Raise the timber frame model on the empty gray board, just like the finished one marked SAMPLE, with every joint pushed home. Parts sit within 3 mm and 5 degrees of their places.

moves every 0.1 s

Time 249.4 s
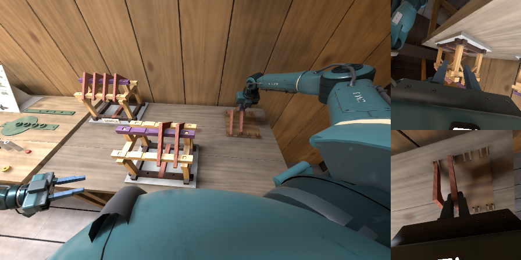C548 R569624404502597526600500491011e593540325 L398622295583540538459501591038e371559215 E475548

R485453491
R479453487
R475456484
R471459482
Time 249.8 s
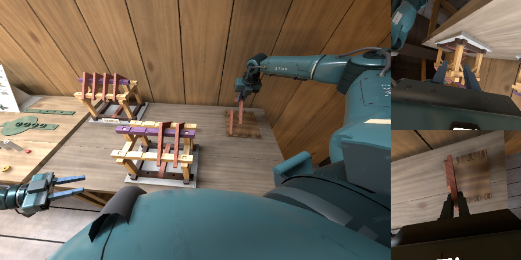C548 R560601399502596526600500491011e597531322 L398622295583540538459501591038e371559215 E475548

R468461480
R466464479
R465466479e494485502
R464468478e491484504
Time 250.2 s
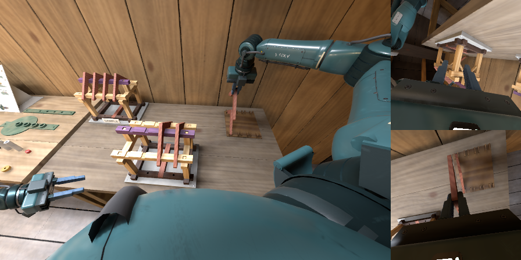C548 R546585390502597526600500491011e597526321 L398622295583540538459501591038e371559215 E475548

R463468477e489485505
R462470476e487486506
R461472476e484485507
R460474476e481484508
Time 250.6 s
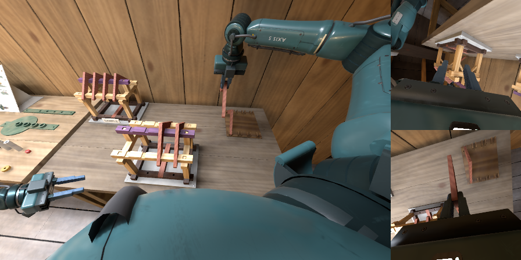C548 R532573381502597526600500491011e591519324 L398622295583540538459501591038e371559215 E475548

R460476475e479484508
R460477475e476483508
R459479475500500500500
R458480475
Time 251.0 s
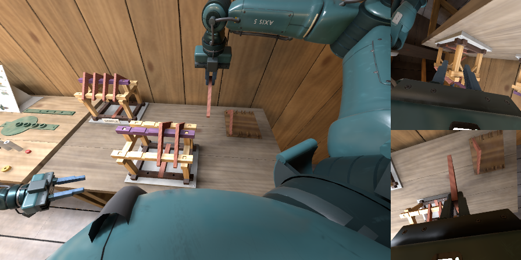C548 R514563370502597526600500491011e581512327 L398622295583540538459501591038e371559215 E475548

R457482473
R457484473
R456487473
R456490473500500500500e461484501
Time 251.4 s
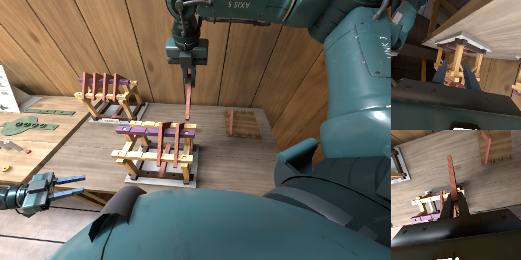C548 R493555357502597526600500491011e566506330 L398622295583540538459501591038e371559215 E475548

R456493473
R455497473
R455503472
R457511474
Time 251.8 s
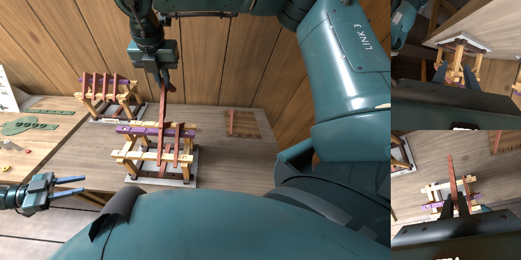C548 R475553346503597526600500491011e547501330 L398622295583540538459501591038e371559215 E475548

R459518475
R464529478
R471537483
R481542488
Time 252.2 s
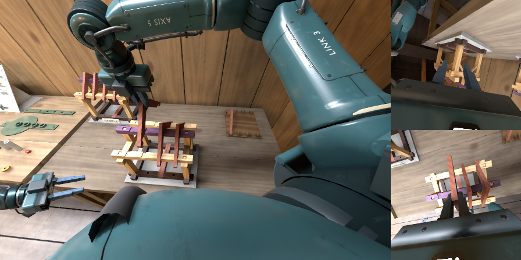C548 R457566335503597525600499491011e531505329 L398622295583540538459501591038e371559215 E475548

R489541494e485513501
R495531497e491510501
R498517499e497508502
R500507499
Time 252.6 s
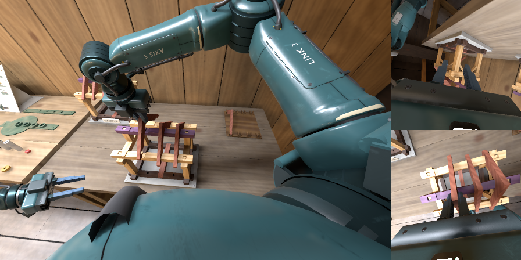C548 R454579333503597525600500491011e526510330 L398622295583540538459501591038e371559215 E475548

hold
hold
R500505500
R500510500501499500500
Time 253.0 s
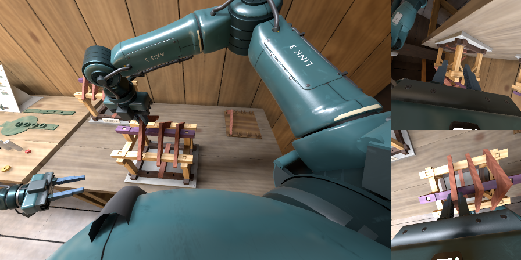C548 R454581333502597526600500491011e526511330 L398622295583540538459501591038e371559215 E475548

R500512500
R500511500
R500510500
R500508500
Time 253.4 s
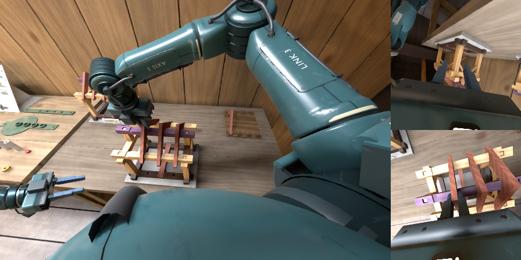C548 R454586333502596526600500492011e525513330 L398622295583540538459501591038e371559215 E475548

R500506500
R500505500
R500506500
R500508500
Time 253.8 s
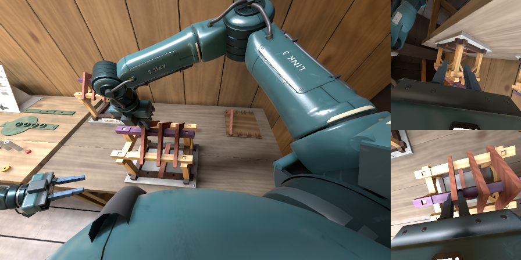C548 R454587334502597526600500492012e525514331 L398622295583540538459501591038e371559215 E475548

R500507499
hold
hold
R500501498
R500496498
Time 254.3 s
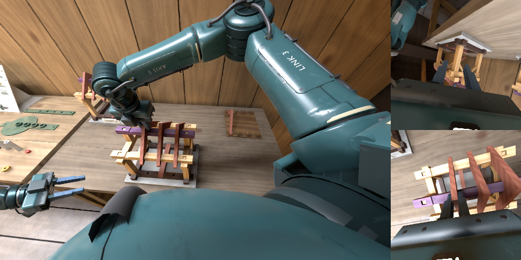C548 R454587333502596526600500492011e525514331 L398622295583540538459501591038e371559215 E475548

R500494499502500500500
R500494500504501500500
R500498500
R500502501
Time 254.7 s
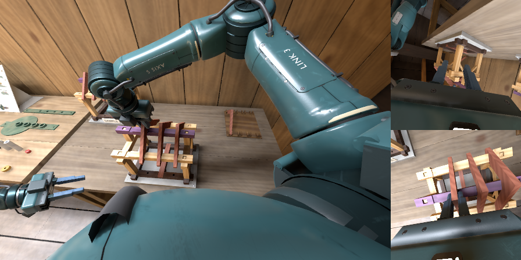C548 R454586333503595530600500491011e524513330 L398622295583540538459501591038e371559215 E475548

R500505501
R500505500
R500505500
R500506500
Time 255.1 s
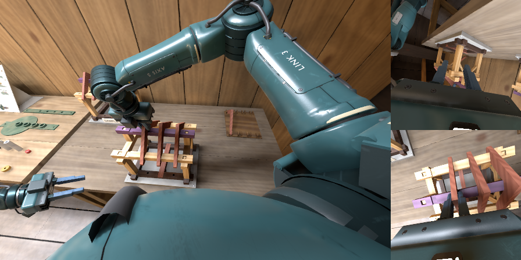C548 R454588333502595530600500491011e524514330 L398622295583540538459501591038e371559215 E475548

R500504500
R500503500
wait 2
R500502500500500500515
R500500500
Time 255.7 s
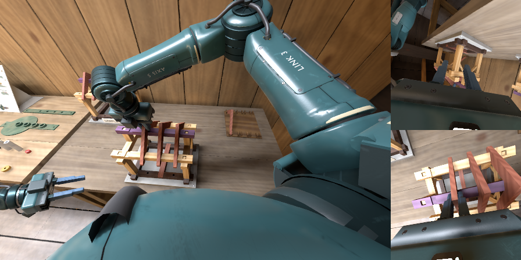C548 R454588334502596530600500491011e524514330 L398622295583540538459501591038e371559215 E475548

hold
hold
hold
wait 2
R500495499
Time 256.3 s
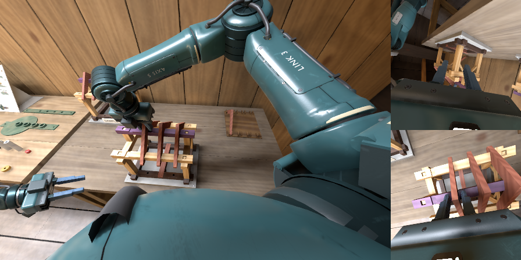C548 R454588333502596530600500491026e524514330 L398622295583540538459501591038e371559215 E475548

R500488498
R500479497
R501474497
R507477501
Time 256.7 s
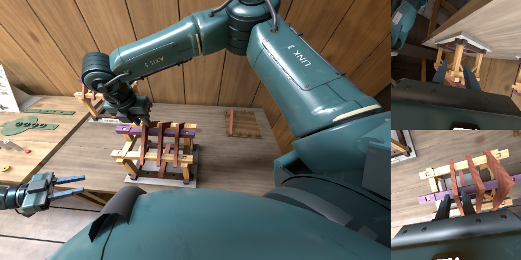C548 R454580332502595530600500491026e525510329 L398622295583540538459501591038e371559215 E475548

R515484507500500500506
R526492515
R535498522
R542503527
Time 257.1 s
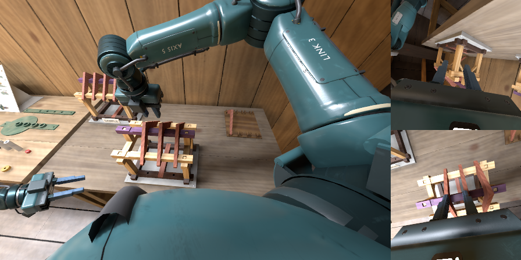C548 R465576338502595530600501491032e537508332 L398622295583540538459501591038e371559215 E475548

R545506529499500499500e545503506
R545508530e545504503
R544509529499500500500e544507501
R545510530
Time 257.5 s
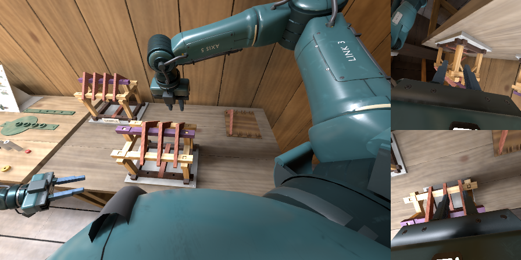C548 R484579351502596529600500491032e557510333 L398622295583540538459501591038e371559215 E475548

R544511530
R545513530499500500500
R544514529
R544514530
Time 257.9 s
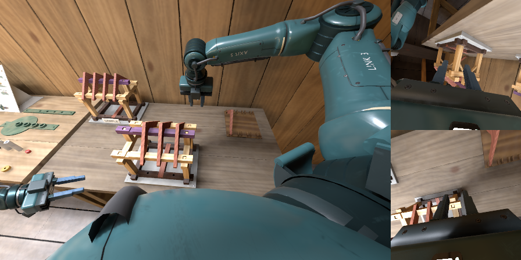C548 R501583363502596528600500491032e575517331 L398622295583540538459501591038e371559215 E475548

R543515530e529510491
R543517530
R543517529499500500500
R542518529
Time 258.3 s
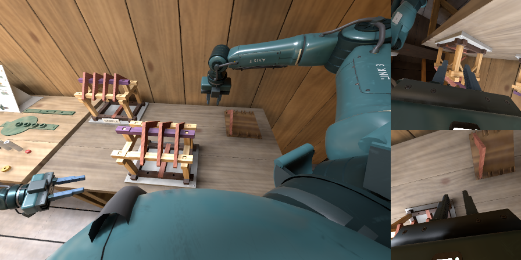C548 R522591377502596527600500491032e586522327 L398622295583540538459501591038e371559215 E475548

R542519530
R542522529
R540523528500500500500e508511497
R538526528e502508500
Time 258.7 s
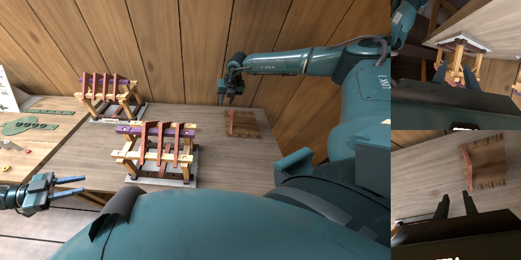C548 R539599389502596527600500491032e592528325 L398622295583540538459501591038e371559215 E475548

R536529527500500500500e499511502
R530532523
R523531518500500500500
R513524511
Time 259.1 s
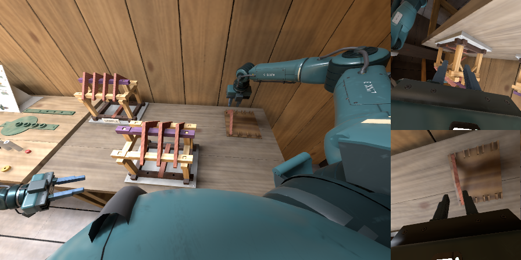C548 R554614400502597526600501491032e591533326 L398622295583540538459501591038e371559215 E475548

R505515505
R500507501
hold
hold
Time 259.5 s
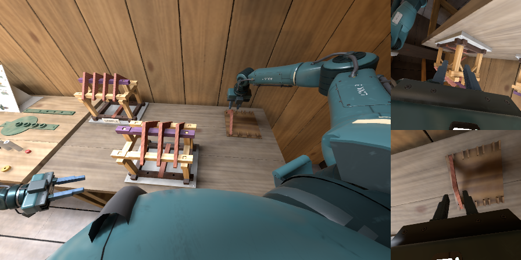C548 R555618401502597526600500491032e589535327 L398622295583540538459501591038e371559215 E475548

R500500500
R500501501
R500507503
R500514504
R500522507
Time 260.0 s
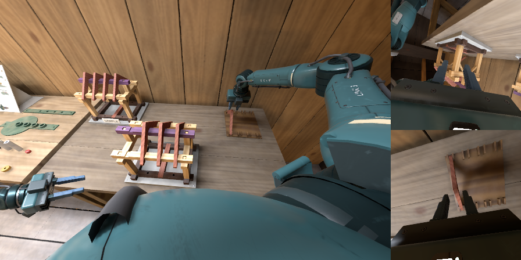C548 R555620402502596526600501491032e588537328 L398622295583540538459501591038e371559215 E475548

R501528509
R501525508
R500517506500500500500
R499509503
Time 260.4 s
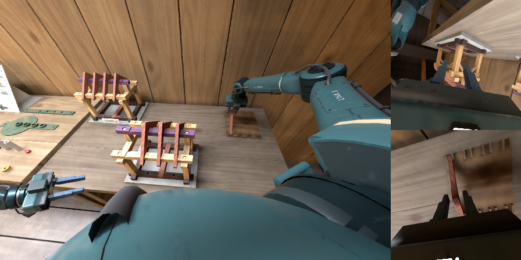C548 R555631406502597526600501491032e582543331 L398622295583540538459501591038e371559215 E475548

hold
hold
R500500500500500500468
hold
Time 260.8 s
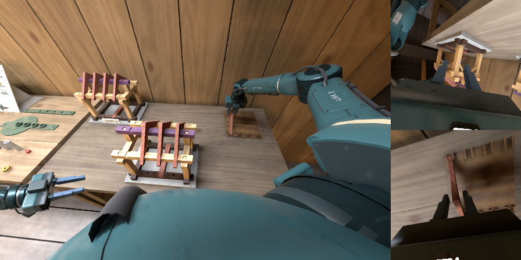C548 R555632406502597526600501491032e582543331 L398622295583540538459501591038e371559215 E475548

hold
hold
hold
hold
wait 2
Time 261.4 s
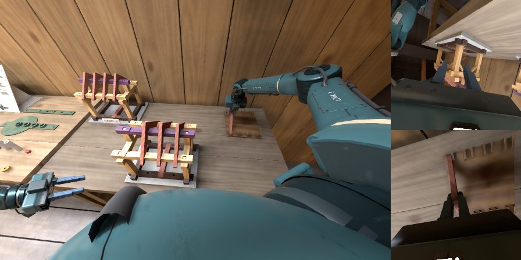C548 R555632406502597526600500491011e582543331 L398622295583540538459501591038e371559215 E475548

R500496500
R500488500
R499474499
R497461498
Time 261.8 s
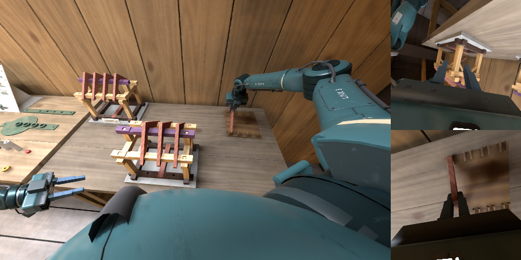C548 R555624406502597526600500491011e584540330 L398622295583540538459501591038e371559215 E475548

R492453495
R486452491e509476495
R478453487e505474496
R474456484e503478496
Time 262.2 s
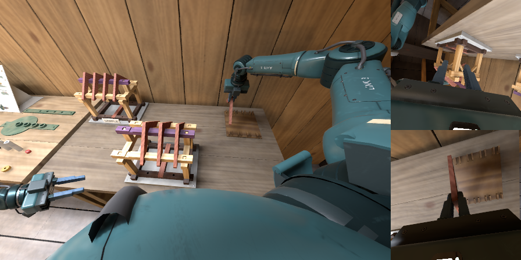C548 R549606402502597526600501491011e588530328 L398622295583540538459501591038e371559215 E475548

R471459482
R469462480
R466464479
R465466479
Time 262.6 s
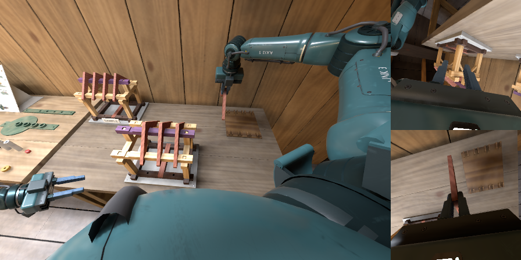C548 R534587393502597526600500491011e588523327 L398622295583540538459501591038e371559215 E475548

R464467478
R463469477
R461470477
R461473477e479481504
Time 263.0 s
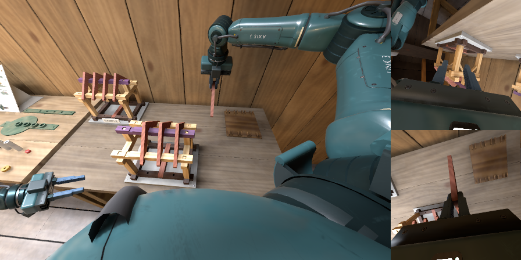C548 R517573383502597526600500491011e582516328 L398622295583540538459501591038e371559215 E475548

R460474476500500500500
R460475475
R459477475
R458478475500500500500
